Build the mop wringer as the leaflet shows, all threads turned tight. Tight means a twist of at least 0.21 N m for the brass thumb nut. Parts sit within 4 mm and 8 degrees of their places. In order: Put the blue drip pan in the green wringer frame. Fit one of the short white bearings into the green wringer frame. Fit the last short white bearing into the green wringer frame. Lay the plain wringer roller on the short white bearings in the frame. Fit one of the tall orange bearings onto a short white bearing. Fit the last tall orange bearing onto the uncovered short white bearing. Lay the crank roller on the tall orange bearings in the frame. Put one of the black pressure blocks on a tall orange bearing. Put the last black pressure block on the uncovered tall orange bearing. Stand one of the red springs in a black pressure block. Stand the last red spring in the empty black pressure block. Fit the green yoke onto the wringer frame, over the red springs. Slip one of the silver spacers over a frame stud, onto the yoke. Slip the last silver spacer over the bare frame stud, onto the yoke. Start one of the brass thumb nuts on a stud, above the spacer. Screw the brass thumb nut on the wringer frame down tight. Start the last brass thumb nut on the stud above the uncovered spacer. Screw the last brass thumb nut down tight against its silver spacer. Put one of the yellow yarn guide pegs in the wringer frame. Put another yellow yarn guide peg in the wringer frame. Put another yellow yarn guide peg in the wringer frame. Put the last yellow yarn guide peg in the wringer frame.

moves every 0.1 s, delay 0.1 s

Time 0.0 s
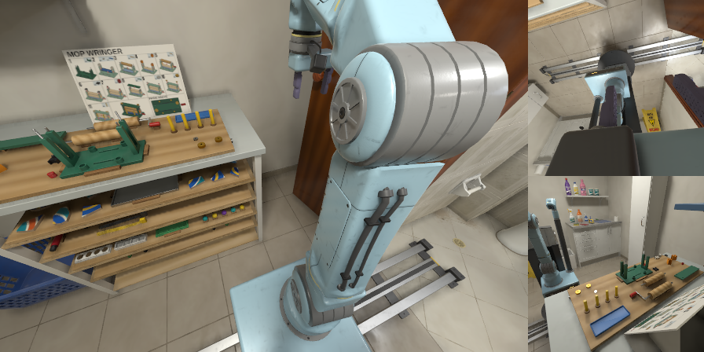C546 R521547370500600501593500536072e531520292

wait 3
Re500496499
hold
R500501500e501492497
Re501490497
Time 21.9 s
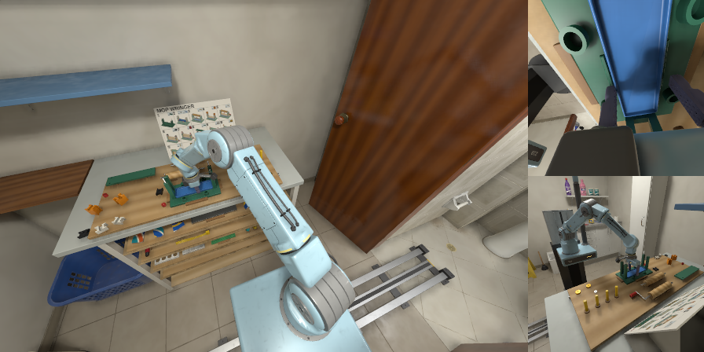C546 R420665387498600504465496594067e478570347

hold
hold
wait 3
R501500499
R501499498
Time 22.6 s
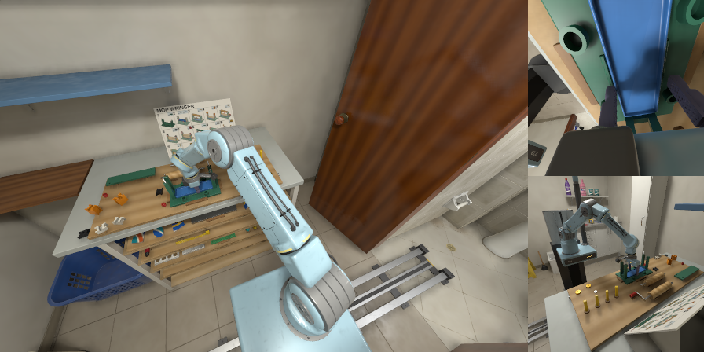C546 R420665387498600504465496594065e478570347

R501488498
R500476499
R500466500
R500462500500500500470
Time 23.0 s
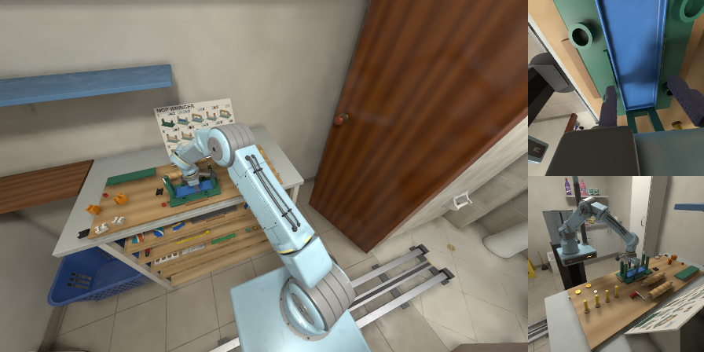C546 R420660386498600504465496593065e479567345

R500460500
R500459501
R500459501500501499500
R501461501500504499500
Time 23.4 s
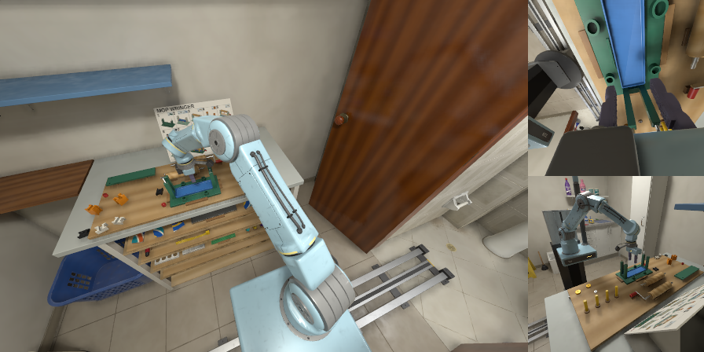C546 R420643386498600504465495593037e483559341

R505468501501512497500
R510478503501519494500
R512485503500523493500
R515489504500526493500
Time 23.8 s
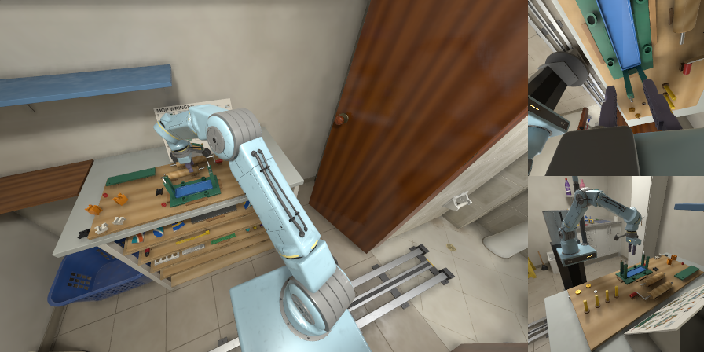C546 R423629387503600505480496598035e483555337

R517492503500526492500
R518494503499525492500
R518496503498525493500
R519497503497525493500
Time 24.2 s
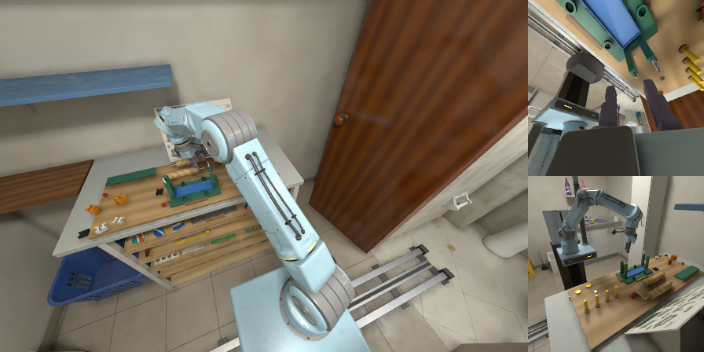C546 R430625388515599500519497598035e481555335

R519497503497525493500
R518498504497525494500
R518499503496526494500
R518501502495525494500
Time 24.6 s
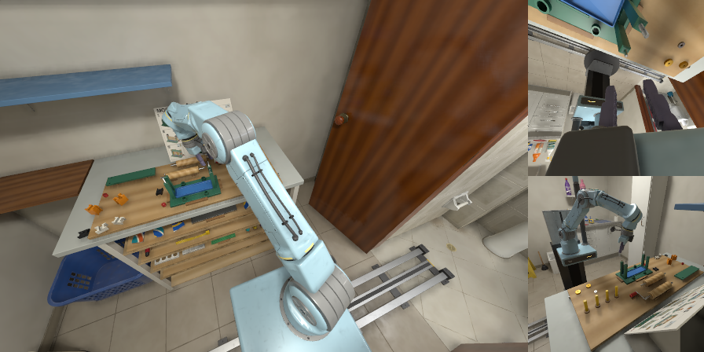C546 R438623389523597489554497584035e481557337

R517502502495524495500
R517503502495522496500
R514507502496516498500
R509510502497509499500
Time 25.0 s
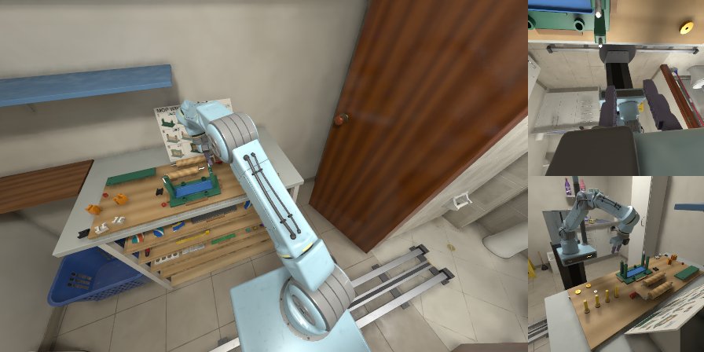C546 R446624391523594473581497559035e482560341

R505507501499504499500
hold
R500499500500500500500
hold
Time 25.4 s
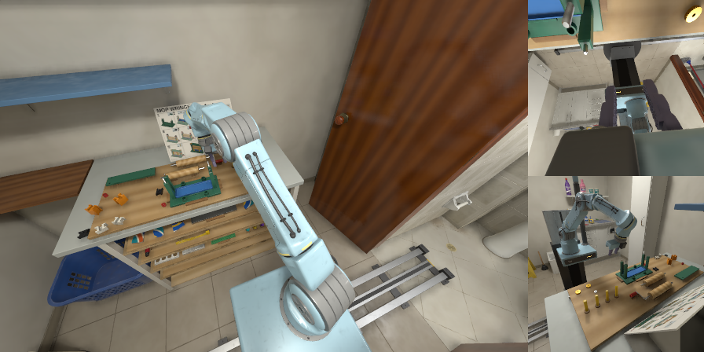C546 R448627391521593469585498552035e483561343

hold
hold
B500503500
B500510500
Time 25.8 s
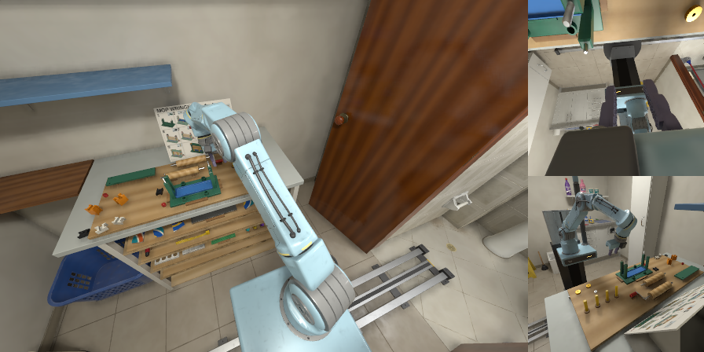C546 R448627391521593469585498552035e483561343

B500517500
B499524500
B499530500
B501537500
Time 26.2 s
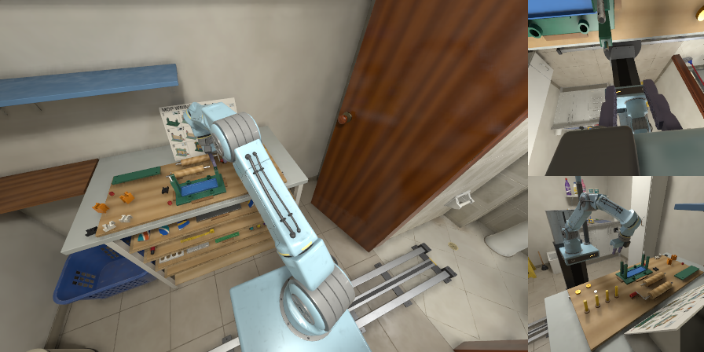C546 R448627391521593469585498552035e485561343

B501543500
B499549499
B499553499
B500556500
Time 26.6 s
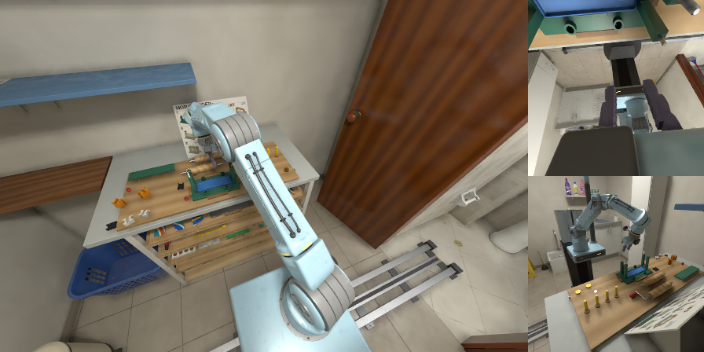C546 R448627391521593469585498552035e486561344

B500561500
B500564500
B500566500
B500569500
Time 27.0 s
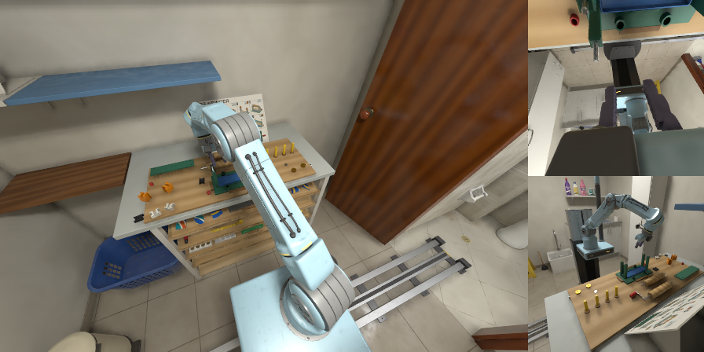C546 R448627391521593469585498552035e487561344

B499570499
B499570499
B500570500
B500569500
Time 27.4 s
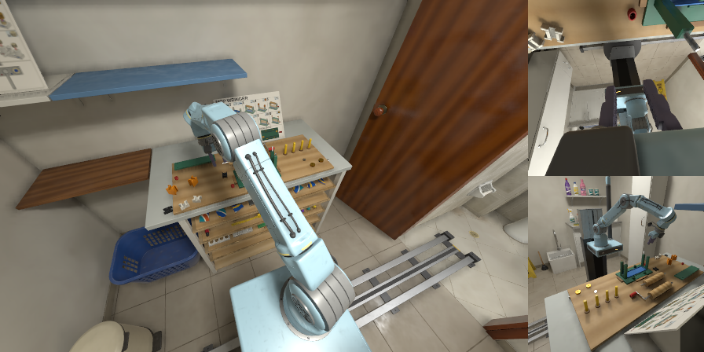C546 R448627391521593469585498552035e487561344

B500566500
B500564500
B499562500
B499557499
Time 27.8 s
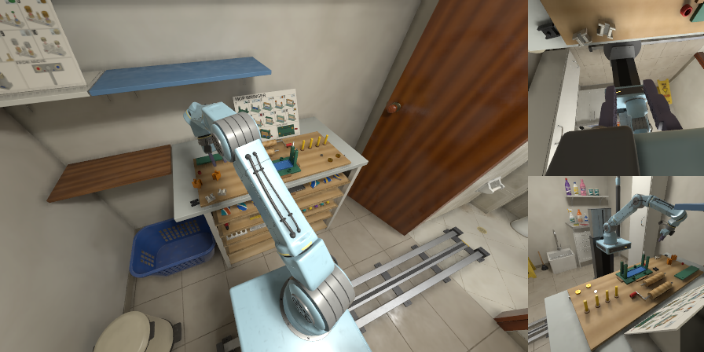C546 R448627391522593469585498552035e487561344

B500554499
B500549500
B500544500
B500538500
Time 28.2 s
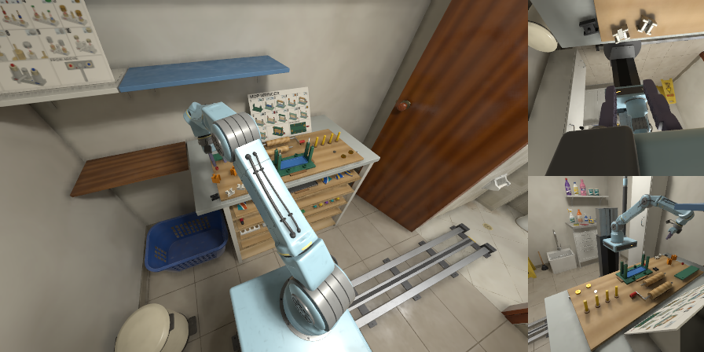C546 R448627391521593469585498552035e486561344

B500531500
B500525500
B499518500
R501500500 B500511500
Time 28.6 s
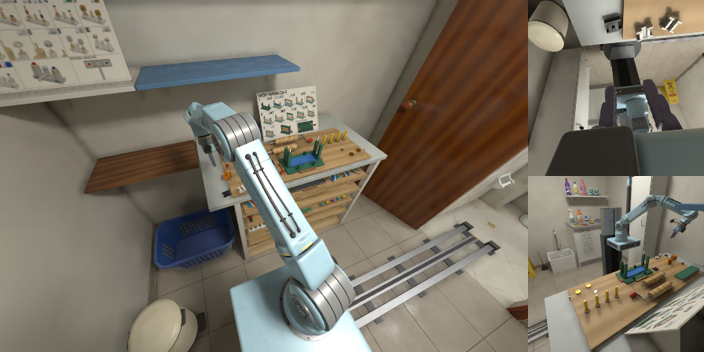C546 R448627391522593469585498552035e485561343

hold
hold
hold
hold
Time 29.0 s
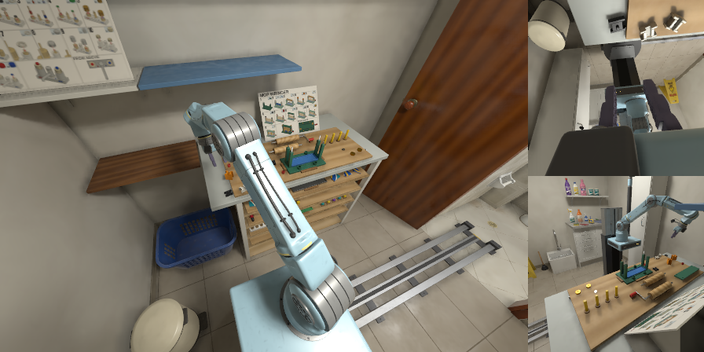C546 R448627391521593469585498552035e483561343

hold
hold
R505494501500502500500
R511490503499506499500
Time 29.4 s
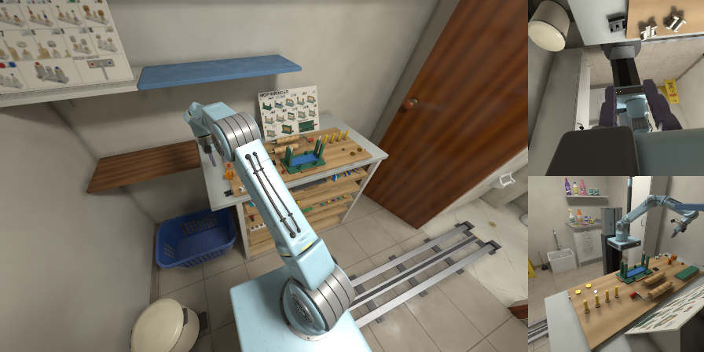C546 R448627391521592469586498552035e483561343

R519495504497513499500
R523505504494520498500
R525510505493524498500
R522512504493525499500
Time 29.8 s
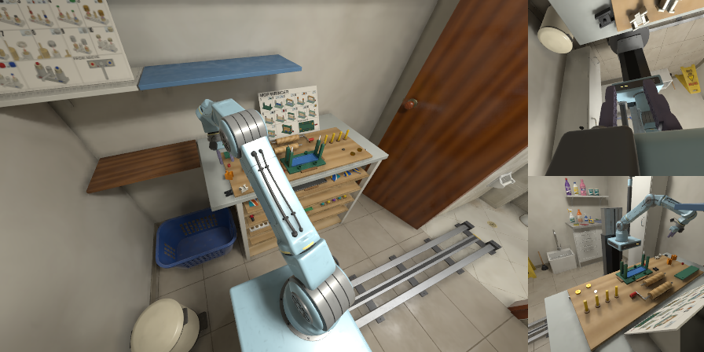C546 R457626393515590459595498531035e488560345

R520513504493526500500
R520515504493526500500
R517518504493526500500
R514520503493526501500
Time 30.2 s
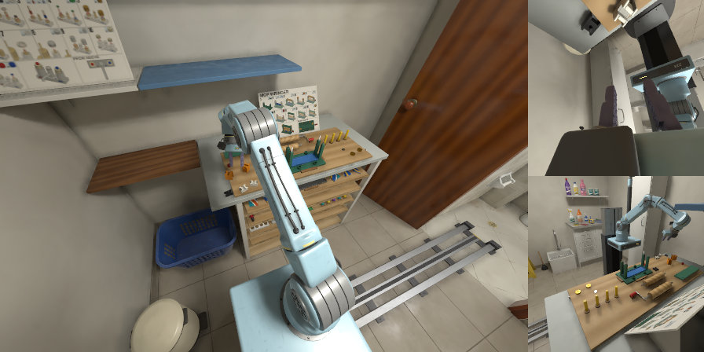C546 R465632395497585447600499493035e494561350

R511522503494525502500
R509524503494526503500
R506526503494526503500
R504526503494526504500
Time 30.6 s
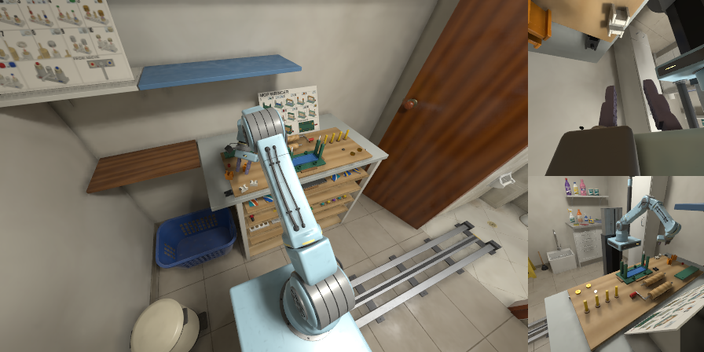C546 R470642396473579445589500455035e500563354

R502526502495524504500
R502528502496522504500
R501524501498515503500
R500518501499508502500
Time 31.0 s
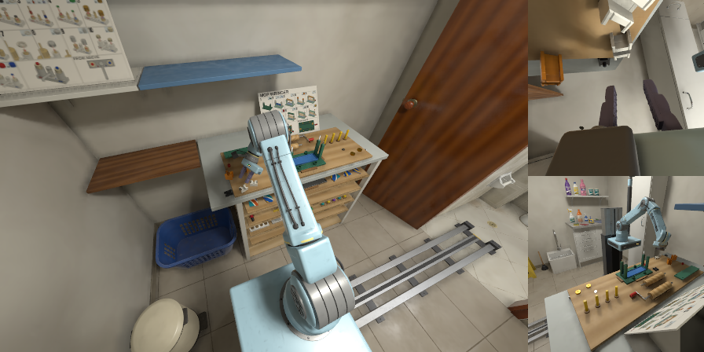C546 R471654397450573452569500428035e502566358

R499510500
R500504500
hold
hold
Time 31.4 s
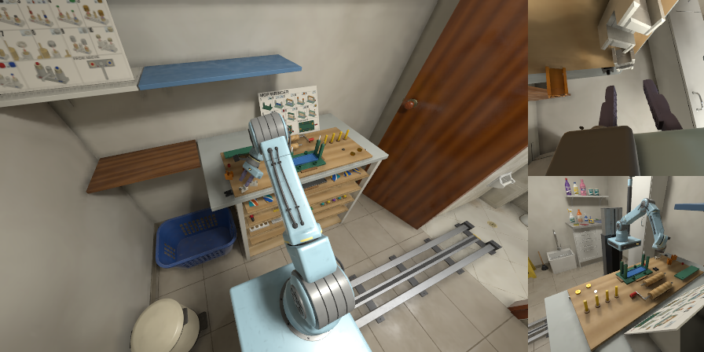C546 R471658397447572454566500425035e503569359

R502512501500501499500
R503522502500503499500
R503525500
R503519498
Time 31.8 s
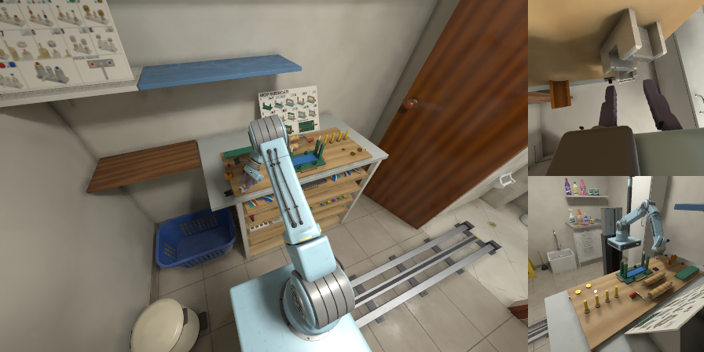C546 R472664398447572455564500423035e502571361

R502511498
hold
hold
R500500500500500500483
R500500500
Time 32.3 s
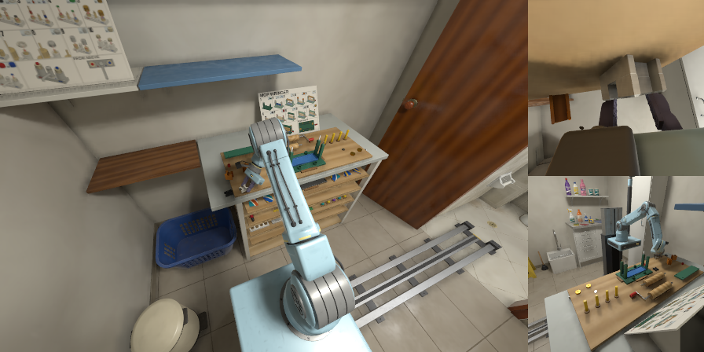C546 R472668397447572456564500423035e502574362

hold
hold
hold
hold
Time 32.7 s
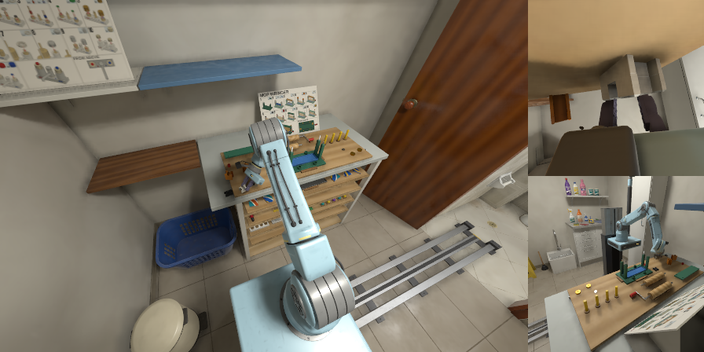C546 R472668397447572455564500423025e502574362

hold
R500500500500500500490
hold
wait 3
R500488501500501500500e498492495
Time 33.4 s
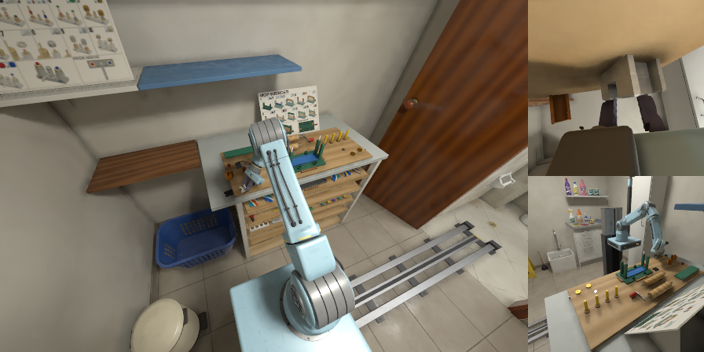C546 R472668397447572455564500423024e502574362

R502474502500503500500e500483490
R507465505501510500500
R514463510500518500500
R518465513500523500500
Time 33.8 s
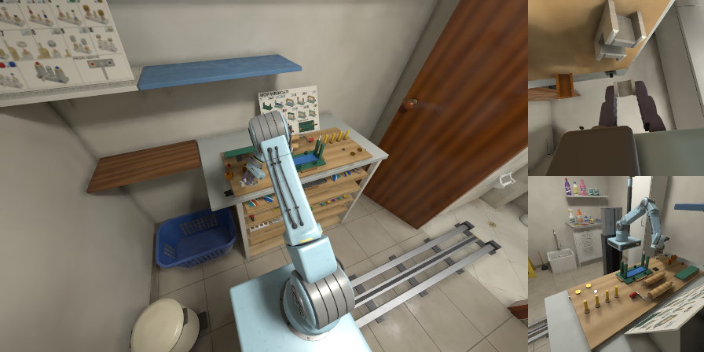C546 R474656399442572462555500417024e503567359

R521470515500526500500
R523475517500526500500
R526477518500527500500
R526479518501526500500
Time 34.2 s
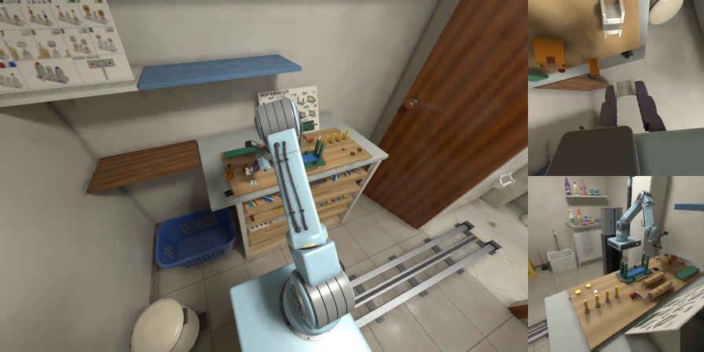C546 R484644406432572486520500402024e508556352

R527480519501526500500
R529481519500527500500
R530483519500527500500
R530484519500526500500
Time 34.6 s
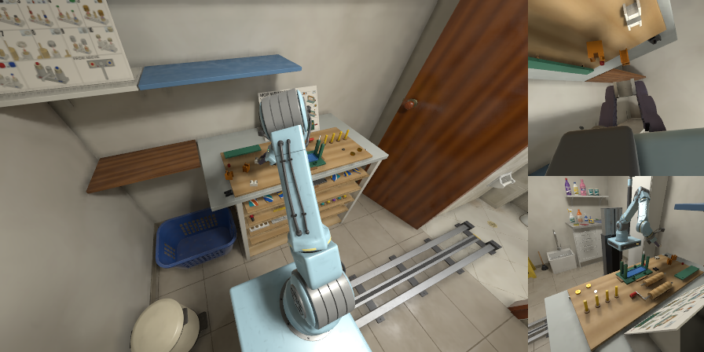C546 R496635414432572514480500402024e511549346

R531485519500526500500
R532484520501527499500
R532484519501527499500e493495492
R532486519500526500500e491498495
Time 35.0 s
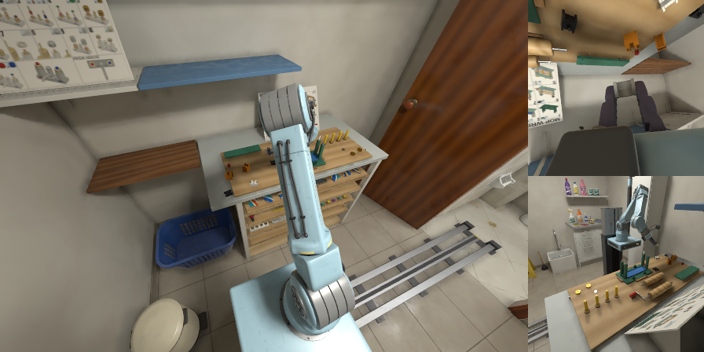C546 R509628423443572539444500417024e511545342

R533487520500526500500
R534489520501526500500
R535492520501526499500
R534501518500521499500
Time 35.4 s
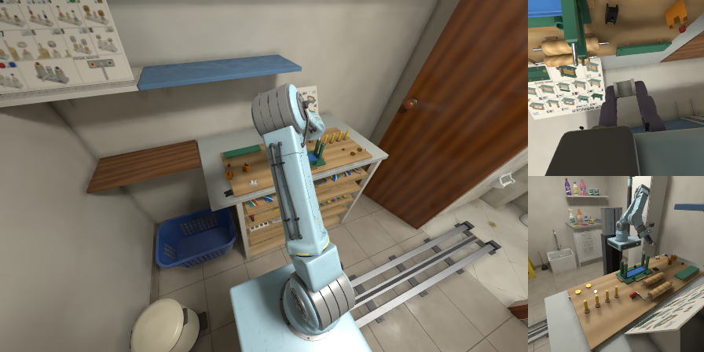C546 R524623431462572558416499446024e508545341

R531510516500515500500
R520516511500508500500
R508516504
R501511500
